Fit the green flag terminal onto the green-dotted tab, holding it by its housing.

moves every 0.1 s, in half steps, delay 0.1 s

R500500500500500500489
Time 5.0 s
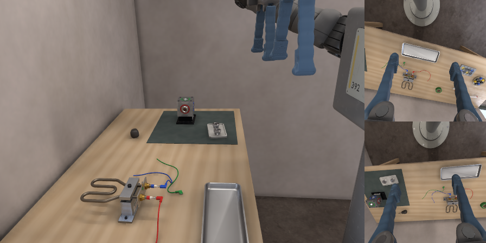C522 R550535437500600500496500400124e556493517 L545529375500600500497500400124e547486294

R486506495500498500500
R468518486500496500469
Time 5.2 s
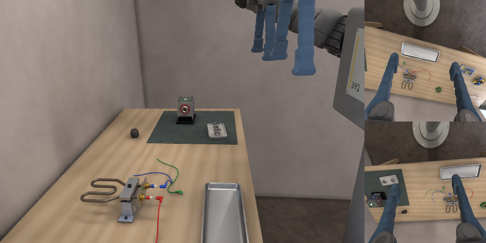C522 R550535437500600500496500400124e556493517 L545529375500600500497500400124e547486294

R439534475498492499500
R412548465497490500460
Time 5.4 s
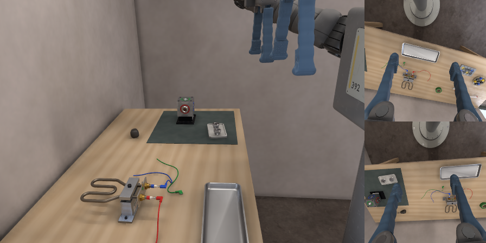C522 R546537435500600500498500400094e554494516 L545529375500600500497500400124e547486294

R395560458497488500479
R387570455496486502475
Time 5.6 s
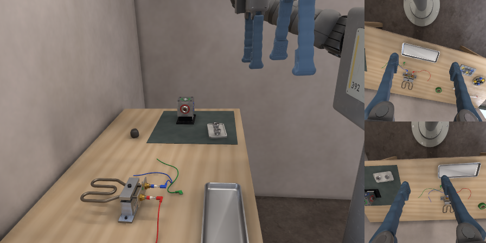C522 R540540433501600499500499400073e552495515 L545529375500600500497500400124e547486294

R384576455496486502500
R384582455496486502475
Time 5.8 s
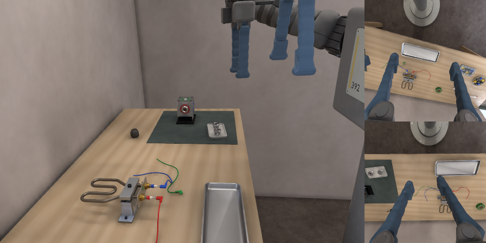C522 R531546429501600498504498400052e549498511 L545529375500600500497500400124e547486294

R389586456496486502500
R391592456496484502476
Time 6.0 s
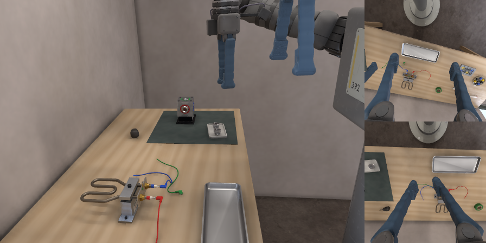C522 R522552426502600497508497400032e545501508 L545529375500600500497500400124e547486294

R396596459496484502500
R401602463496486502500
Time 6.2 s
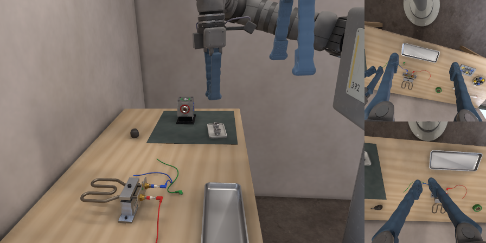C522 R512561422502600496513496401012e540506502 L545529375500600500497500400124e547486294

R407608464495486504500e465570457
R416616466495486504500
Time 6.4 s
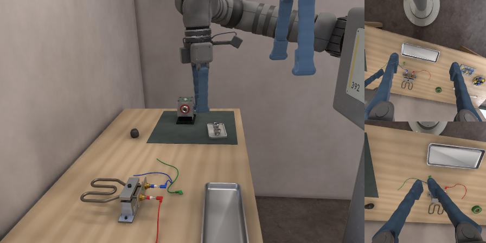C522 R506567419502600496516496401012e538508500 L545529375500600500497500400124e547486294

R425622470496486502500
R434628475496486502500
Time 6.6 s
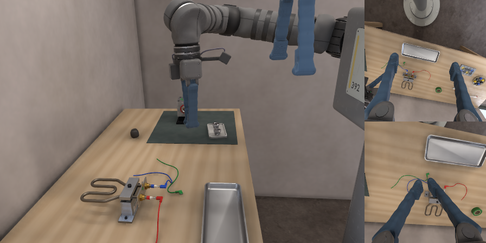C522 R499577417502600495520494402012e535514496 L545529375500600500497500400124e547486294

R446628478496486502500
R459624482496486502500
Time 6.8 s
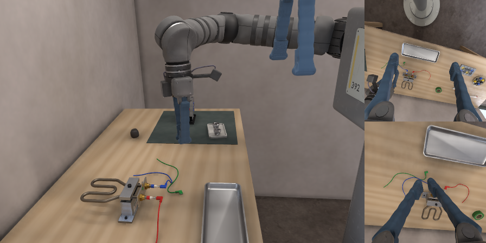C522 R494587415503600494524494403012e533520493 L545529375500600500497500400124e547486294

R469614488496488502500
R480600493496490502500
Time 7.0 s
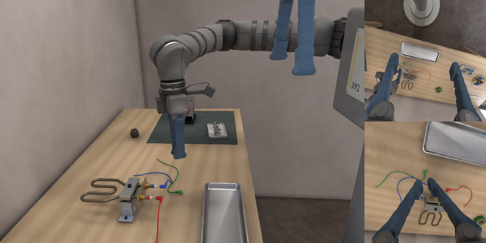C522 R491596413503600493527493404012e532525490 L545529375500600500497500400124e547486294

R488582496497492500500
R495560496497494500500e502544497
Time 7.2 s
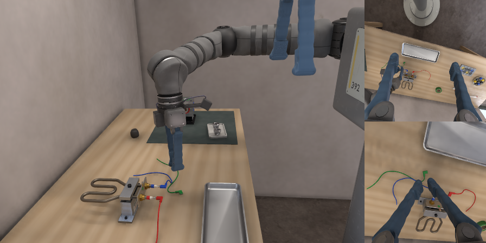C522 R489604413503600492530492405012e531530489 L545529375500600500497500400124e547486294

R498540499499496502500
hold
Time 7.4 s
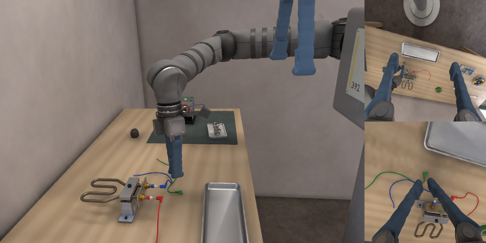C522 R489609413503600492532491406012e531534488 L545529375500600500497500400124e547486294

hold
hold
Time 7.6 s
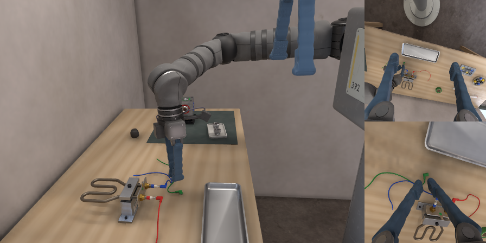C522 R489611413503600492532491406012e531536488 L545529375500600500497500400124e547486294

hold
R504520501500502500500
R509538501500504500500
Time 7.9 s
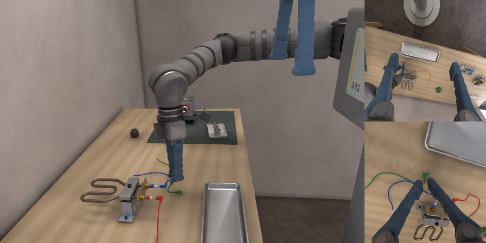C522 R489611413503600492532491406012e531536488 L545529375500600500497500400124e547486294

R509550501500506500500
R506550502500508500500
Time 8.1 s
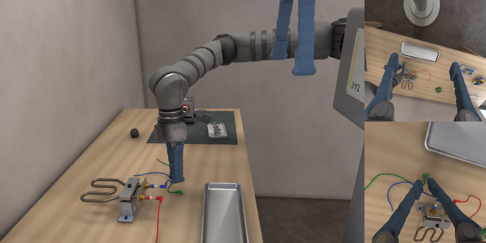C522 R490613413503600492532491406012e532537488 L545529375500600500497500400124e547486294

R502544501
R500536500
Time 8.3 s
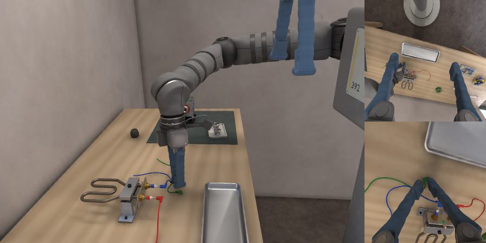C522 R490617413503600492530491405012e532540489 L545529375500600500497500400124e547486294

R500526500
R500516500
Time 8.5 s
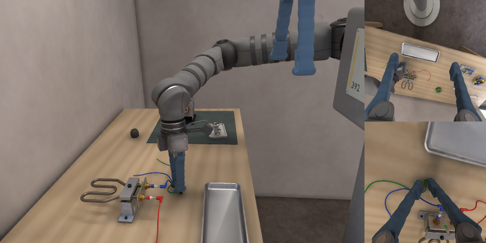C522 R490621413503600492528491404012e532542488 L545529375500600500497500400124e547486294

hold
hold
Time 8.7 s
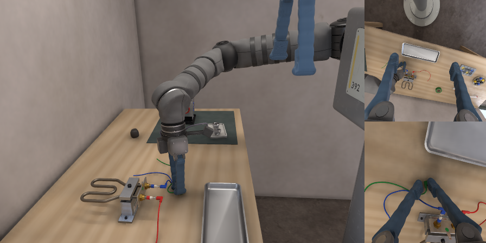C522 R490622413502600492528491404012e532542488 L545529375500600500497500400124e547486294

R502508497
R503510492
R504510488506500502500
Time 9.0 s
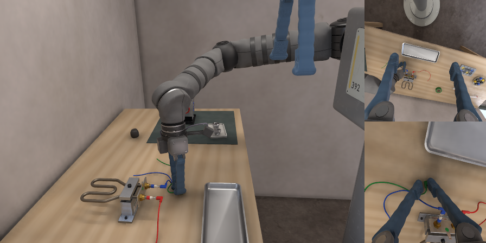C522 R490622413502600491528491404012e532542488 L545529375500600500497500400124e547486294

R506508485512500504503
R506508485515500503503
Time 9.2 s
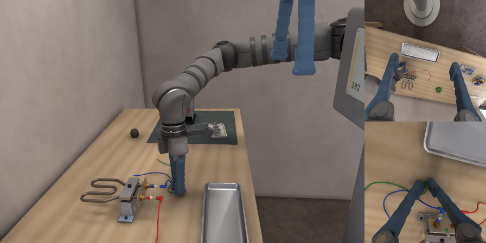C522 R490622412502600493528492404012e532542488 L545529375500600500497500400124e547486294

R505508486515500503503
R503504492510500503503
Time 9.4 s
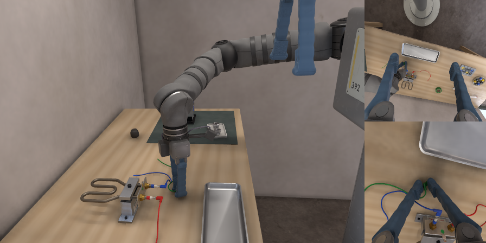C522 R491622411501600497528497404014e531541485 L545529375500600500497500400124e547486294

R503502492504500501495
hold
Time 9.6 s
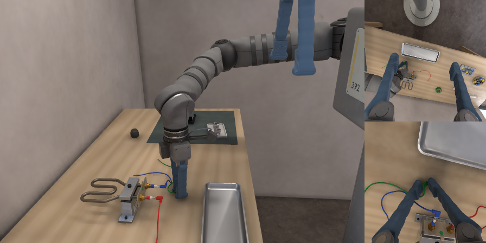C522 R491622410500600500528500404015e530540482 L545529375500600500497500400124e547486294

R501502496500500500494
hold
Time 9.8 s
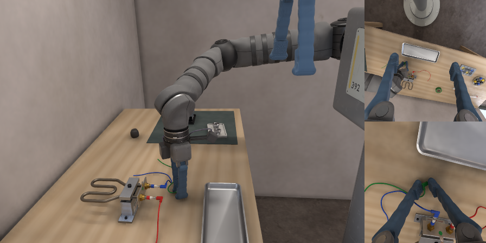C522 R491622410500600500528500404015e530540482 L545529375500600500497500400124e547486294

hold
hold
